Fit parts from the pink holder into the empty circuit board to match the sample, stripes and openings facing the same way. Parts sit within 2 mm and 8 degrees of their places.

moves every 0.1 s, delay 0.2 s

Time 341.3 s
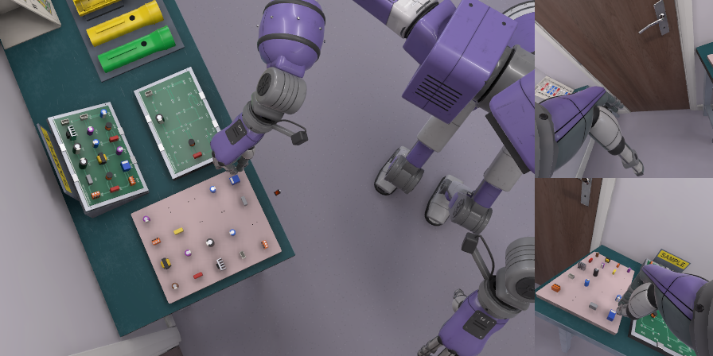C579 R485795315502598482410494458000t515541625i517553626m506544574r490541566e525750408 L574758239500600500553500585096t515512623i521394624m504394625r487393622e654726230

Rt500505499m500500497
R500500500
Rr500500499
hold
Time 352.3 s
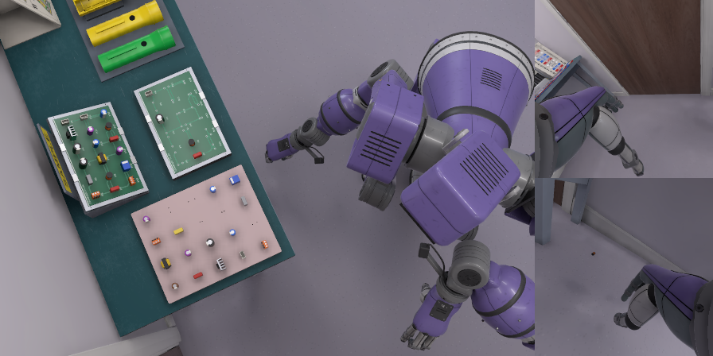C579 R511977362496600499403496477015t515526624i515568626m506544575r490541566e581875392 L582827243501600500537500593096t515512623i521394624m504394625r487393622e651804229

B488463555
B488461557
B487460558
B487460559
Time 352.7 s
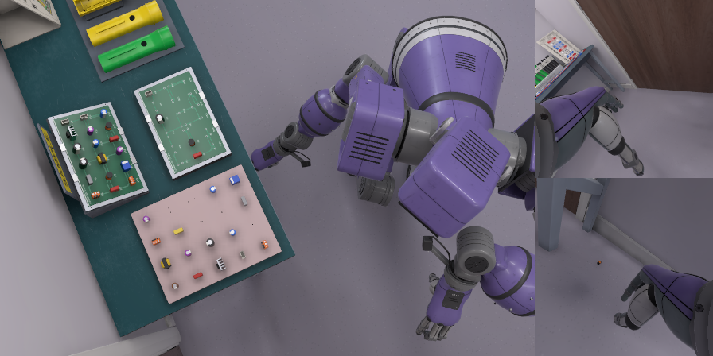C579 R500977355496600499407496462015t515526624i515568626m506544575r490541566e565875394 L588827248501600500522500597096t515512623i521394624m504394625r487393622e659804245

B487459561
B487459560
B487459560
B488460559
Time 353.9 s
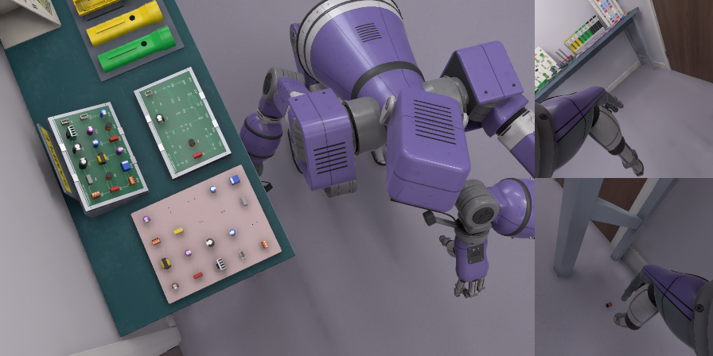C579 R473977320497600497437496423015t515526624i515568626m506544575r490541566e511875386 L602827269501600500473500596096t515512623i521394624m504394625r487393622e665804300

B492478532
B493482527
B495485523
B496488518
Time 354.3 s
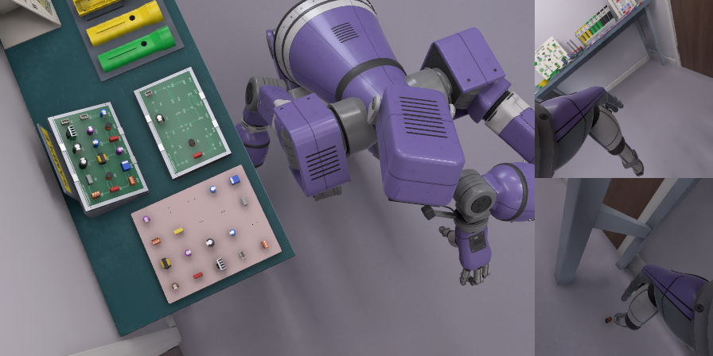C579 R470977311498600497446496416015t515526624i515568626m506544575r490541566e500875381 L603827274501600500462500593096t515512623i521394624m504394625r487393622e663804313

B497491513
B498495507
hold
hold
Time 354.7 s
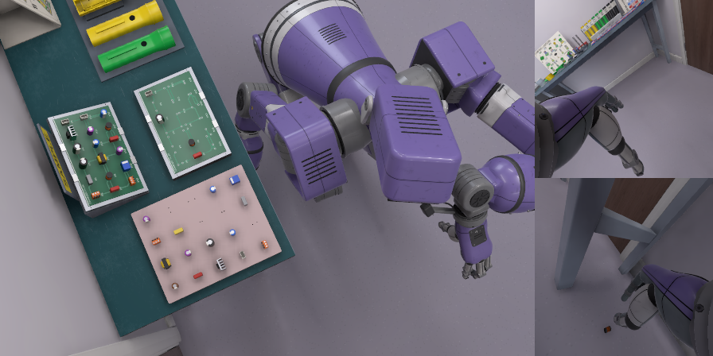C579 R469977306498600496451496413015t515526624i515568626m506544575r490541566e495875378 L604827277501600500457500590096t515512623i521394624m504394625r487393622e661804319

hold
Re495499499
Re489496499
Re484494498
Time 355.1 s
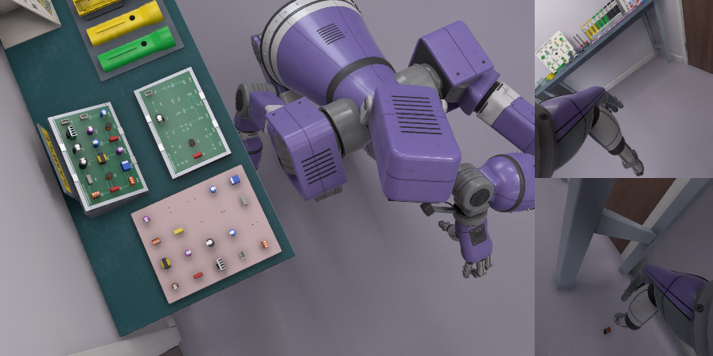C579 R469977306498600496451496413015t515526624i515568626m506544575r490541566e495875377 L604827277501600500457500590096t515512623i521394624m504394625r487393622e661804319

Re482494496
Re480493495
Re478492493
Re475491491
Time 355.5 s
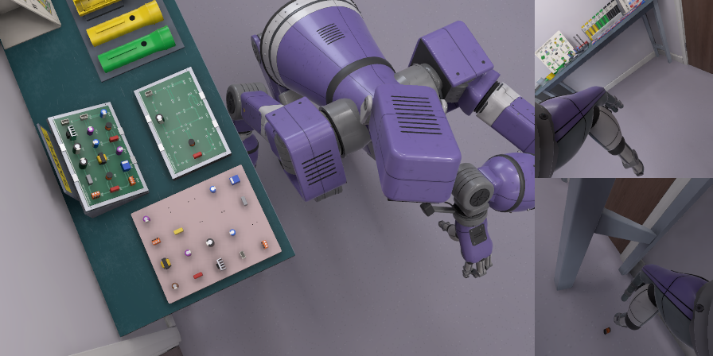C579 R469977306498600496451496413015t515526624i515568626m506544575r490541566e489873376 L604827277501600500457500590096t515512623i521394624m504394625r487393622e661804319

Rt500499500i500502500e473490488
R499503501500503500500t500498500e484496490
R498506501500506500500
R497510502500509499500e506508495
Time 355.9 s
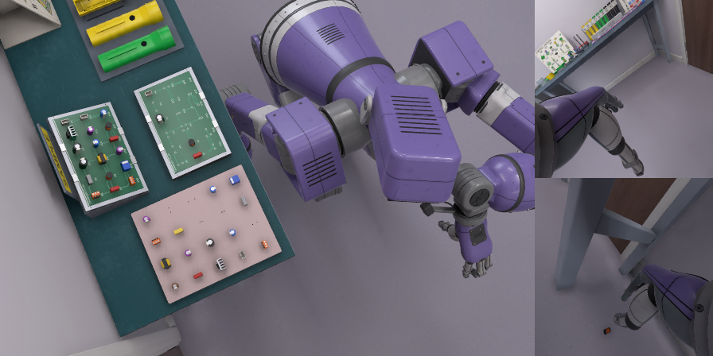C579 R469977306497600496451495413016t515526624i515569626m506544575r490541566e479869373 L604827277501600500457500590096t515512623i521394624m504394625r487393622e661804319

R495514503500512500500e509511494
R495517504500515500500e510513491
R495517504500516500500e507513488
R495517504500516500500e505512486
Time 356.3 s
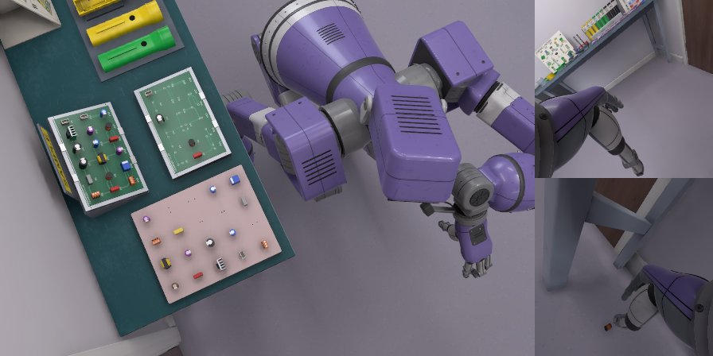C579 R467982307497600496438495422018t515525624i515570626m506544575r490541566e480872370 L604827277501600500457500590096t515512623i521394624m504394625r487393622e661804319

R494517503500516500500e505513484
R495517503501516500500e509513485
R495517503501516500500e510513485
R495517504500516500500e508513483
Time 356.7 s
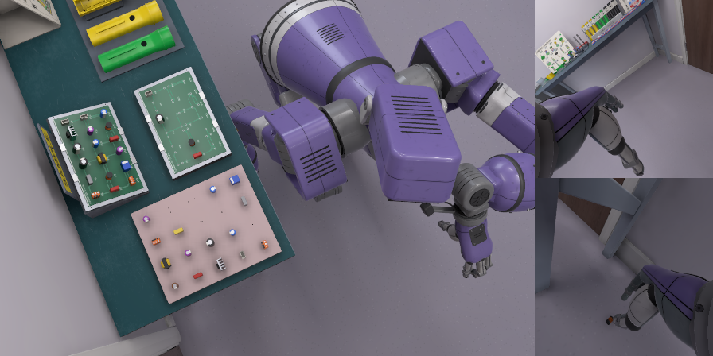C579 R464989308497600497422496438018t515524624i515570626m506544575r490541566e483877365 L604827277501600500457500590096t515512623i521394624m504394625r487393622e661804319

R494518504500516501500e509513481
R494517503500515501500
R495516503501515500500
R496513503501513500500
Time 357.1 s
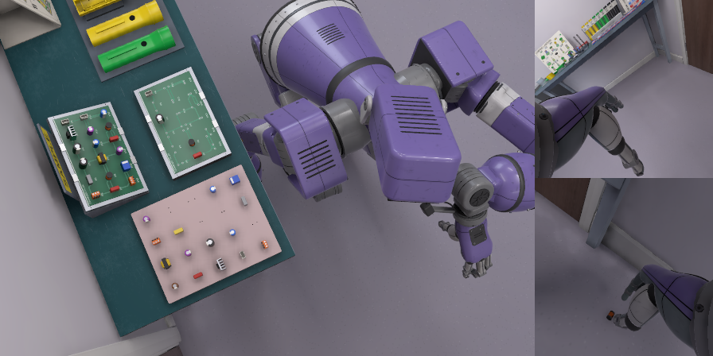C579 R462996310496600498409495458018t515524624i515570626m506544574r490541566e487883357 L604827277501600500457500590096t515512623i521394624m504394625r487393622e661804319

R497510502500509500500
R498505502500505500500
hold
R500500500
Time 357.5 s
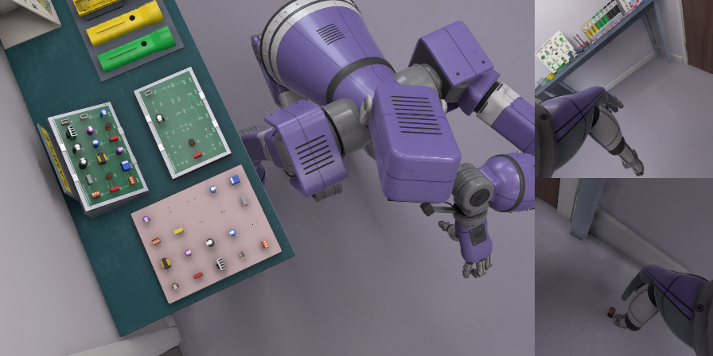C579 R460999311496600498404496473018t515524624i515570626m506544575r490541566e492887351 L604827277501600500457500590096t515512623i521394624m504394625r487393622e661804319

hold
hold
R501503499
R501506497
R501509496
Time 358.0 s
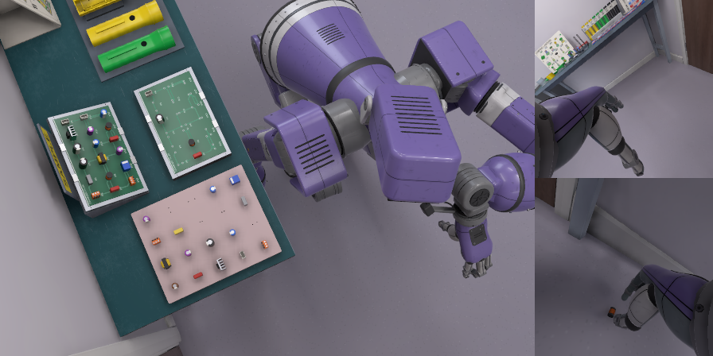C579 R461999311496600499403496474018t515524624i515570626m506544574r490541566e492888350 L604827277501600500457500590096t515512623i521394624m504394625r487393622e661804319

R501510496
R501510498
R500509500
R500508500
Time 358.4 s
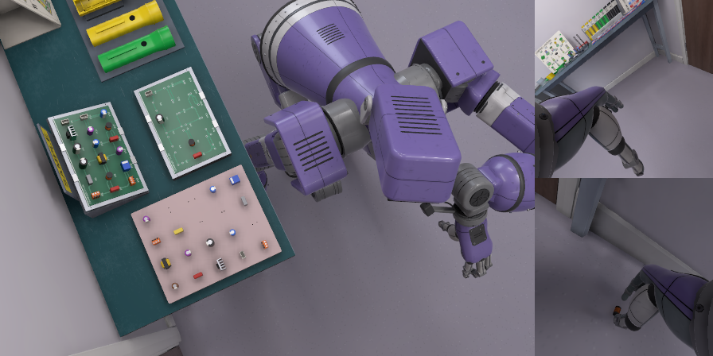C579 R461999310496600499404496474018t515524624i515570626m506544575r490541566e495890345 L604827277501600500457500590096t515512623i521394624m504394625r487393622e661804319

R500506500
hold
R500502500
hold
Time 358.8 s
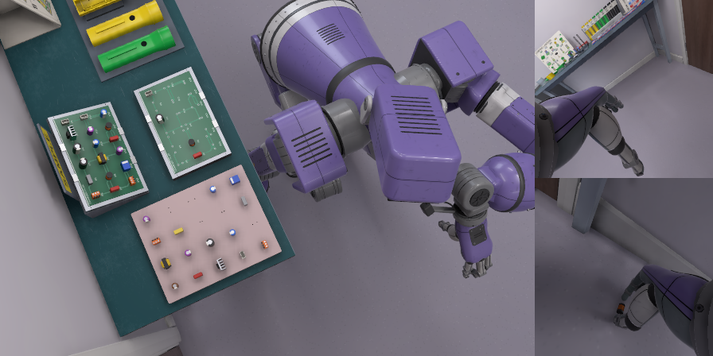C579 R461999310496600499404496474018t515524624i515570626m506544574r490541566e497891339 L604827277501600500457500590096t515512623i521394624m504394625r487393622e661804319

R500501500
hold
hold
Rt502501501
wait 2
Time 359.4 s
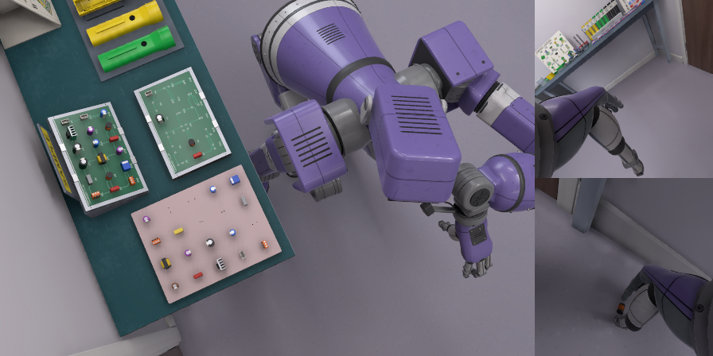C579 R461999310496600499404496474018t514524624i515570626m506544575r490541566e497892338 L604827277501600500457500590096t515512623i521394624m504394625r487393622e661804319

hold
Rt501505500i500496500
Rt501507500i500494500
R501501500i500494500
Rt501508499i500494499
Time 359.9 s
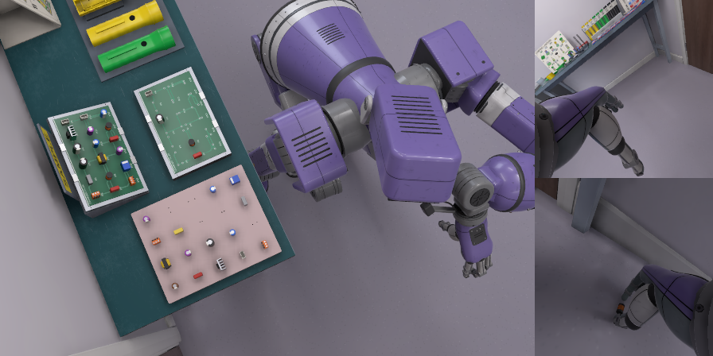C579 R461999310497600499403496474017t515524625i515569626m506544574r490541566e497891338 L604827277501600500457500590096t515512623i521394624m504394625r487393622e661804319

Rt501508499i501494500
Rt501509499i501495500
Ri500495500
Rt501509499i500494500
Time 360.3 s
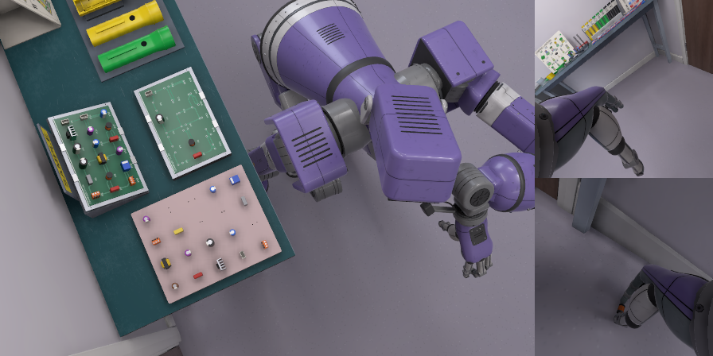C579 R461999310497600499403497474012t514526625i516561626m506544574r490541566e497891339 L604827277501600500457500590096t515512623i521394624m504394625r487393622e661804319

Rt501510499i500499500
Rt502509498i501496498
Rt502511497i501494497m500500497r500500498
Rt502512497i501494498r500500497
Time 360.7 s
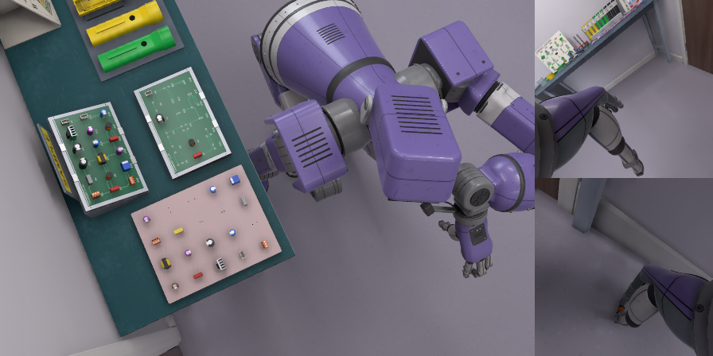C579 R461999310497600499403497474010t514526626i516558627m506544574r490541566e497891339 L604827277501600500457500590096t515512623i521394624m504394625r487393622e661804319

Rm500500497
Rm500500497r500500497
hold
hold
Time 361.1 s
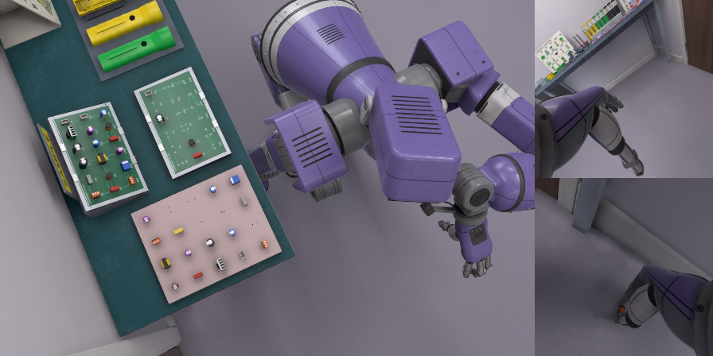C579 R461999310497600499403497474008t514527625i517555625m506544572r490541563e497891339 L604827277501600500457500590096t515512623i521394624m504394625r487393622e661804319

hold
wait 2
R499499500
R499497500
R500495500t501508499i500494499m500500499r500501499
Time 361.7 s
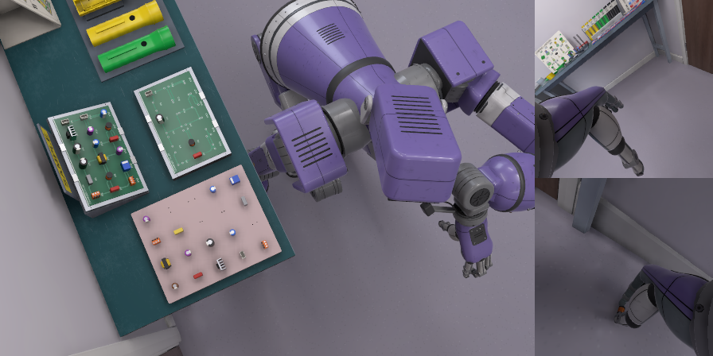C579 R461999310497600499403497474007t514527625i517555625m506544569r490541561e497891339 L604827277501600500457500590096t515512623i521394624m504394625r487393622e661804319

R500492501
R500489500
R500486500
R500487500
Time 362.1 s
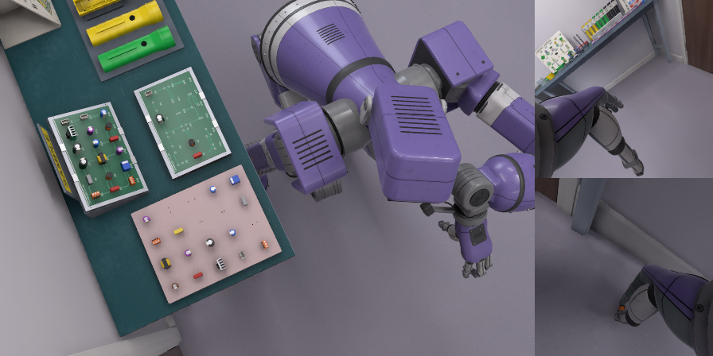C579 R461999310496600499403496474006t514530625i516557626m506544569r490542560e496891342 L604827277501600500457500590096t515512623i521394624m504394625r487393622e661804319

R500490501
R500494500
hold
R500500500
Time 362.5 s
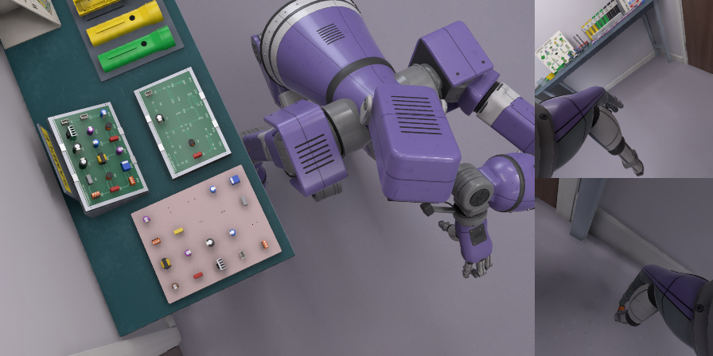C579 R461999310496600499404496474006t514530625i516557626m506544568r490542560e493888350 L604827277501600500457500590096t515512623i521394624m504394625r487393622e661804319

hold
hold
R504501504500498500500
R508502508500496500500
R513503513500494500500
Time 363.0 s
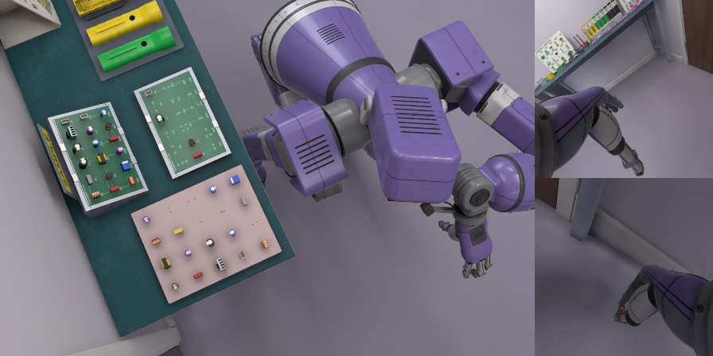C579 R461999310496600499404496474006t514530625i516557626m506544568r490542560e493888351 L604827277501600500457500590096t515512623i521394624m504394625r487393622e661804319

R517503515500492500500
R520503518500490500500
R520504519500489500500
R520504519500489500500
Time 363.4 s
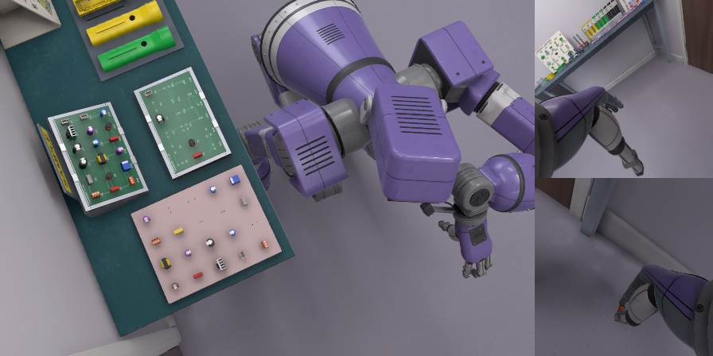C579 R467999315496600499407496464006t514530625i516557626m506544568r490542560e494887354 L604827277501600500457500590096t515512623i521394624m504394625r487393622e661804319

R520504519500490500500
R520504519500490500500
R518504517499490499500
R515503515500492499500
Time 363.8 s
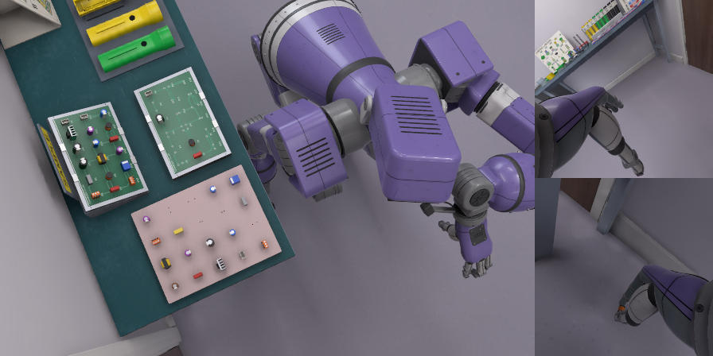C579 R476999323496600498413496450006t514530625i516557626m506544568r490542560e497886359 L604827277501600500457500590096t515512623i521394624m504394625r487393622e661804319

R511502510500495500500
R505505505
R502508502500499500500
R500507499
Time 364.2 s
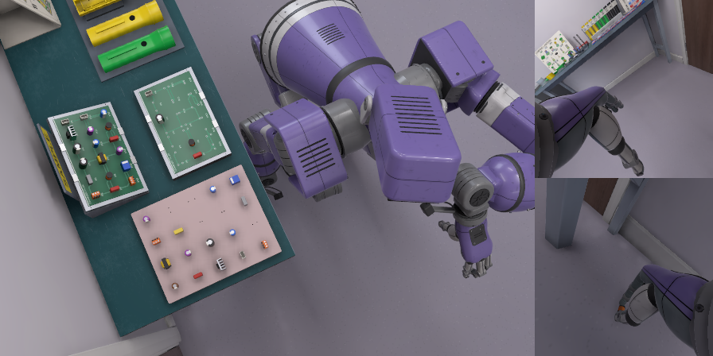C579 R482999329496600497419496442006t514530625i516557626m506544568r490542560e498886361 L604827277501600500457500590096t515512623i521394624m504394625r487393622e661804319

R499505500
hold
hold
hold
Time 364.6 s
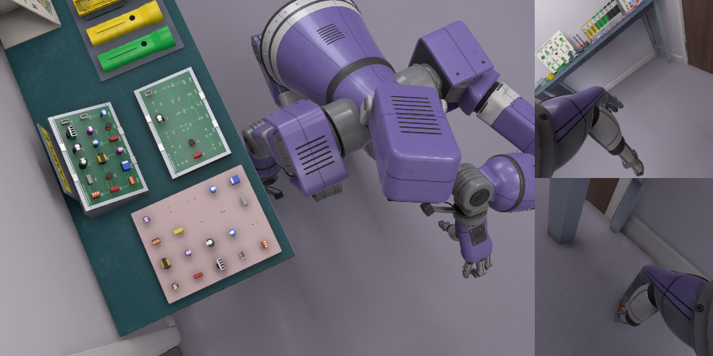C579 R481999329497600497419496442006t514530625i516557626m506544568r490542560e500888357 L604827277501600500457500590096t515512623i521394624m504394625r487393622e661804319

Rt500504499i501496499
Rt499500500i500499500
Rt500499500i500501500
Rt501498500i500502500
Rt501498500i500502500
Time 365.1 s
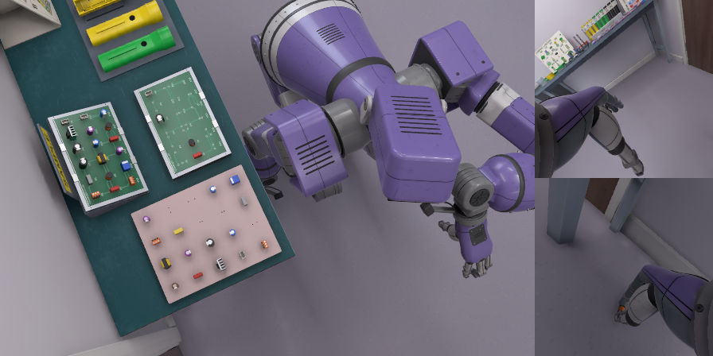C579 R481999329497600497419496442007t514529626i516557627m506544568r490542560e500888356 L604827277501600500457500590096t515512623i521394624m504394625r487393622e661804319

Rt500497500i499503500
Rt500494499i499509499m500500502r500499502
Rt500496499i499509499r500499504
Rt501500499m500500502r500499504
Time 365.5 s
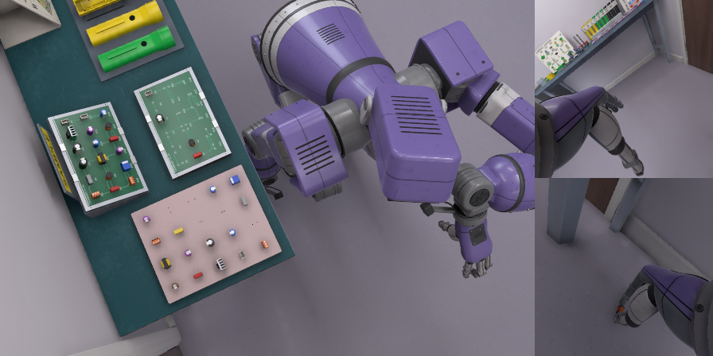C579 R481999329497600497419496442011t514526626i516559627m506544568r490542560e500888356 L604827277501600500457500590096t515512623i521394624m504394625r487393622e661804319

Rt501502500m500500502r500500503
Rm500500502r500500502
Rt500502500m500500502
Rm500500502
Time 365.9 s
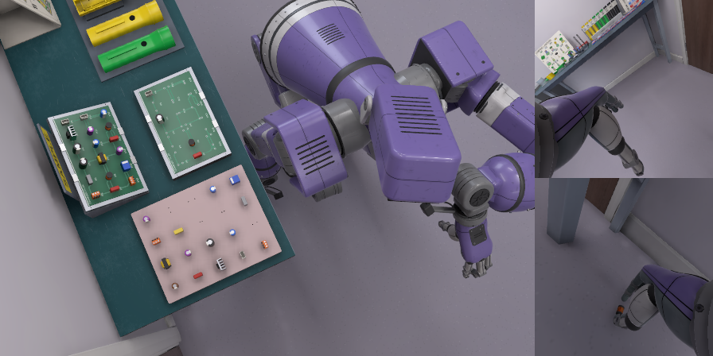C579 R481999329497600497419496442017t515524625i515568626m506544572r490540565e500888356 L604827277501600500457500590096t515512623i521394624m504394625r487393622e661804319

Ri500499500
hold
Rm500500501
R500499500
R500497500
R500495500
R500492501
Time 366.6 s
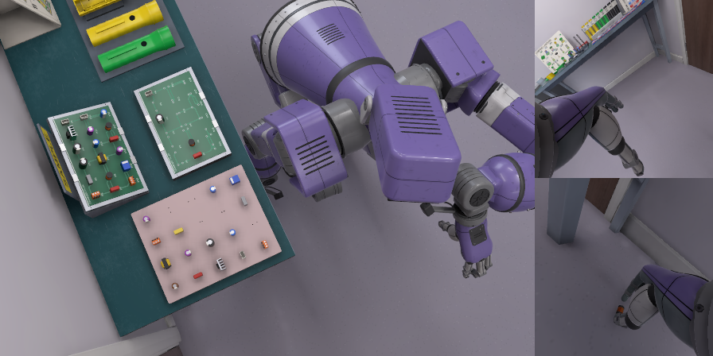C579 R481999329496600497419496441015t515526625i515568626m507544574r490540566e500888357 L604827277501600500457500590096t515512623i521394624m504394625r487393622e661804319

R501490500500503500500
R500490501500508500500
R501492500500515500500
R501494501500523500500
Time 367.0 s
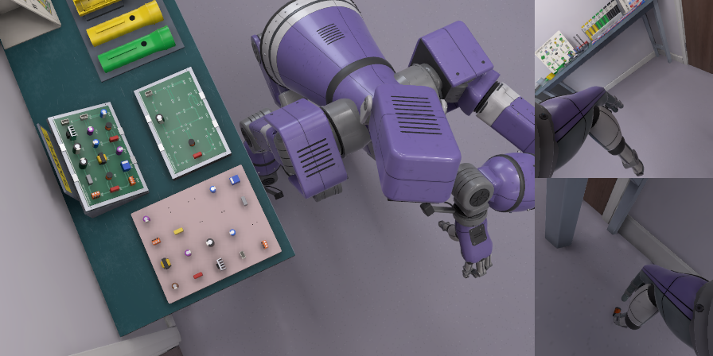C579 R482999329496600498416496446015t515526625i515568626m507544574r490540566e499885363 L604827277501600500457500590096t515512623i521394624m504394625r487393622e661804319

R501496500500531500500e512504498
R502497501500538500500e509506491
R502498501500542500500e508508486
R502499502500544500500e506509482
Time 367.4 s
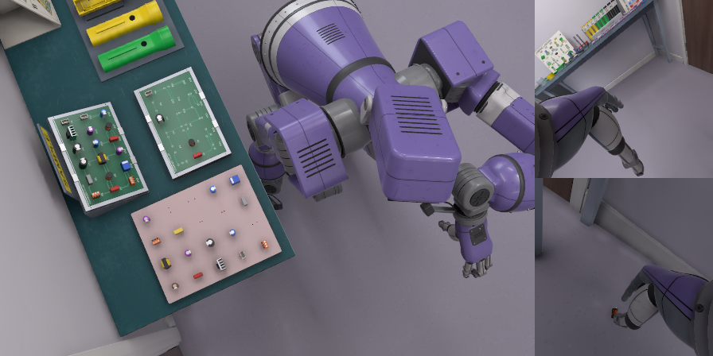C579 R482999329496600499403496477015t515526625i515568626m507544574r490540566e502886364 L604827277501600500457500590096t515512623i521394624m504394625r487393622e661804319

R502499501501543501500
R502500501501544501500e506509477
R502500502501540500500
R500500500500536500500e500506480
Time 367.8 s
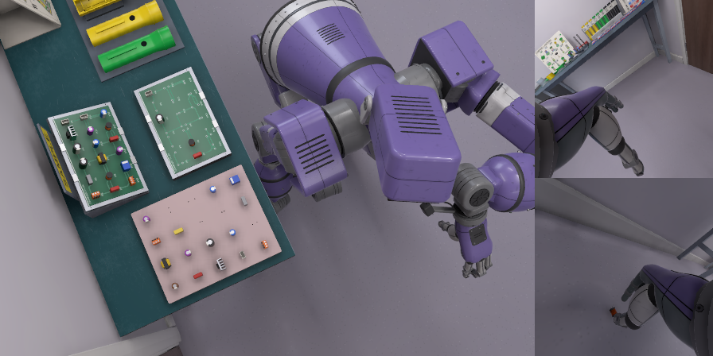C579 R483999330496600501408496539015t515526625i515568626m507544574r490540566e505889357 L604827277501600500457500590096t515512623i521394624m504394625r487393622e661804319

R501500501500528500500
R500500500501519500500
R500500500501512500500
hold
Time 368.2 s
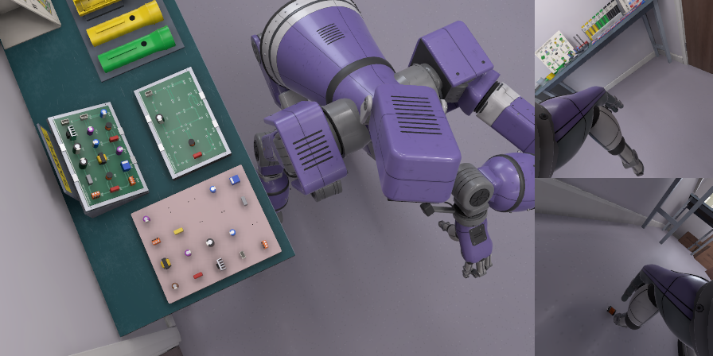C579 R483999331497600503436496577015t515526625i515568626m507544574r490540566e506892350 L604827277501600500457500590096t515512623i521394624m504394625r487393622e661804319

hold
hold
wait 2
R498502499500501500500t500503499i500497499
R497505498t501506499i501494499m500500498r500500499
